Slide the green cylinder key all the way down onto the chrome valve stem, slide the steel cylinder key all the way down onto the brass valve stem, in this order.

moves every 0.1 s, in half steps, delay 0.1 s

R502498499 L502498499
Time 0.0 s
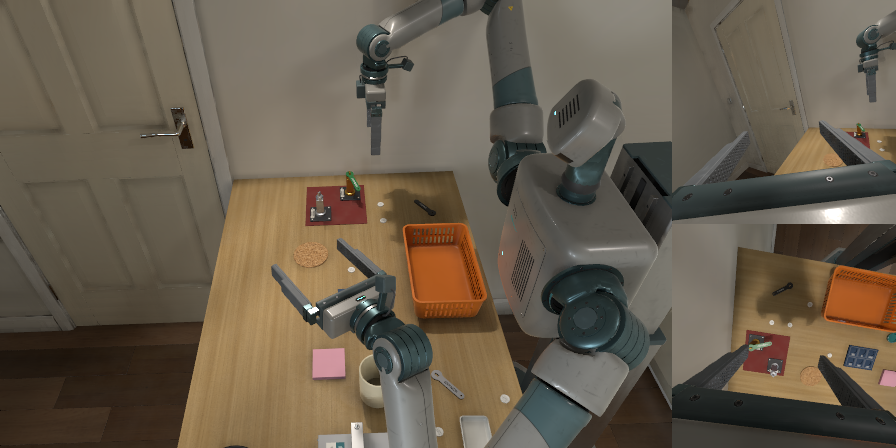C542 R520697546500600500503500400128e598610575 L481672413444507583583511555128e536736311

R502494499 L502494499
R502486499e496488499 L501486498e500490500
R502474499e496474499 L503474497e502476499
R503458497e496458499 L503458497e502462499
R503444497e496448499 L504446499e500448500
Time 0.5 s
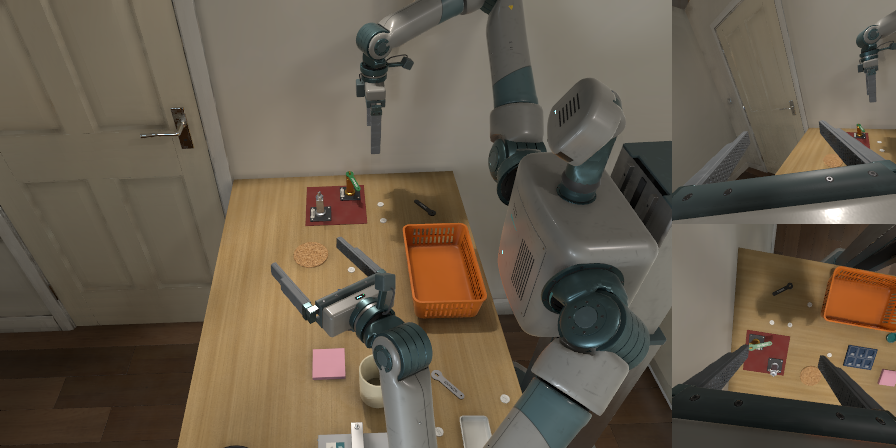C542 R519694546500600500503500400128e598608575 L481670413444507583583511555128e536733311

R503432497e498440499 L504432499e494438502
R502426499e499436496 L502428499e492432502
R502430499e497438497 L502430499e494434502
R502436499e498440499 L502436499e496438501
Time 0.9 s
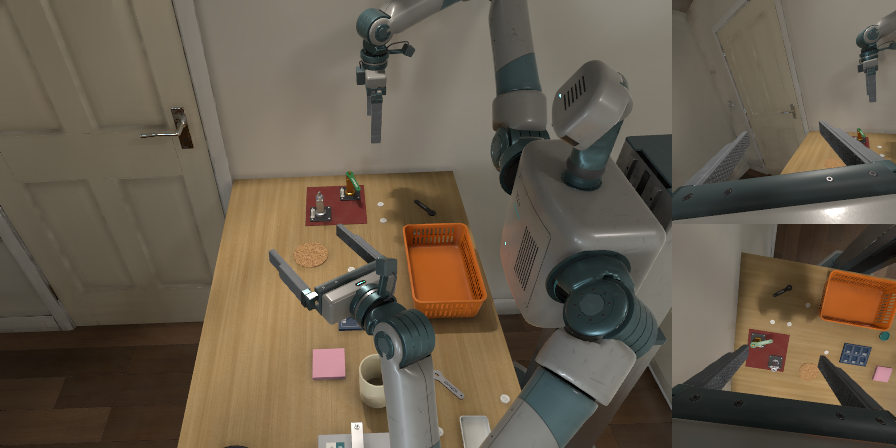C542 R520684546500600500503500400128e598598574 L481660413444507583583511555128e535723311

R504442499e496442499 L501442498e500444500
R504442499e496442499 L501442498e500444500
R504444499e496442499 L503444497e502446501
R502442499e496442499 L504442499e502446501
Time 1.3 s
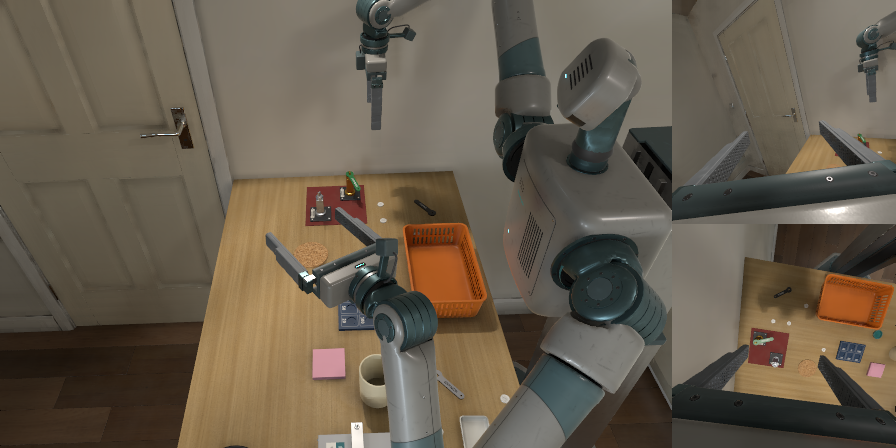C542 R520675546500600500503500400128e598589574 L481650413444507583583511555128e535714311

R502440499e494442500 L504440499e501444502
R502440499e494442500 L502440499e500442500
R501440498e496442499 L502440499e500444500
R503442497e496442499 L502442499e502446499
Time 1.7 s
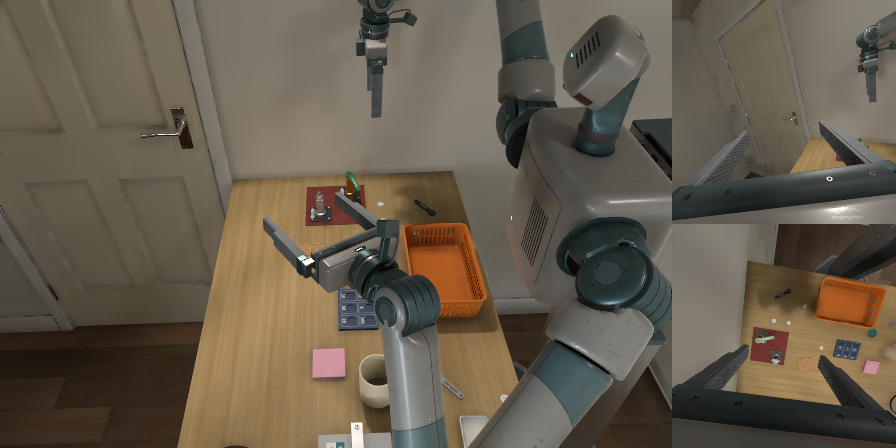C542 R520666546500600500503500400128e598580574 L481641413444507583583511555128e535705311

R503442497e496442499 L503442497e502446501
R504440499e496442499 L503440497e502444501
R502440499e496442499 L503440497e502444499
R502440499e496442499 L504442499e500444500
